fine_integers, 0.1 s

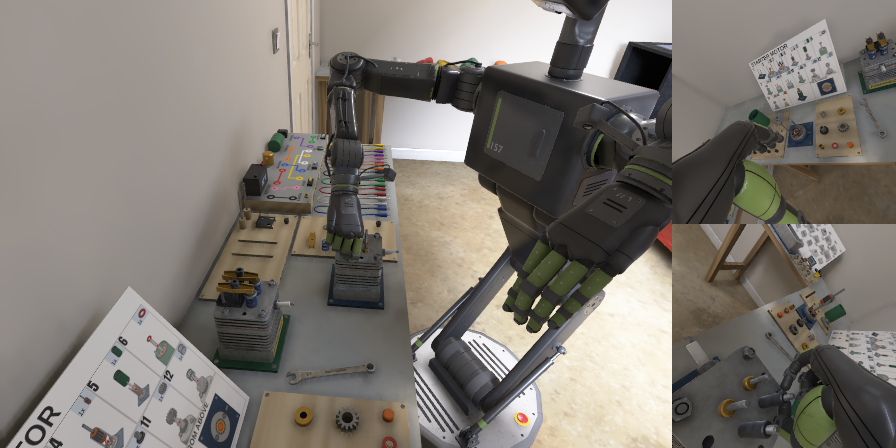R 470 -54 116, 18 -1 -98, 27 96 4, 2, tips 15 35 106, 21 59 108, 7 45 63, -10 42 56, -22 41 51. L 405 344 339, 0 0 -100, -100 0 0, 96, tips 15 12 123, 21 -106 124, 4 -106 125, -13 -107 122, -28 -104 102. Base. Camera 780 530 652, -36 -74 -56, -90 43 2
47047,-5431,11550,4052,29308,199,177,1484,3528,10606,2052,5937,10840,672,4471,6282,-1007,4197,5634,-2169,4145,5134,40521,34447,33884,22196,-22184,3,9600,1500,1200,12308,2112,-10566,12423,398,-10620,12530,-1256,-10690,12154,-2816,-10436,10223,0,0,0

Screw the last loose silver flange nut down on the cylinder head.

47032,-5513,11364,4071,29318,155,931,1396,2876,10703,1803,6600,10839,672,4422,6427,-1057,4152,5681,-2099,4060,5199,40481,34468,33892,22196,-22181,-2,9600,1500,1196,12309,2112,-10565,12424,398,-10618,12530,-1256,-10691,12154,-2816,-10435,10223,-6,0,2
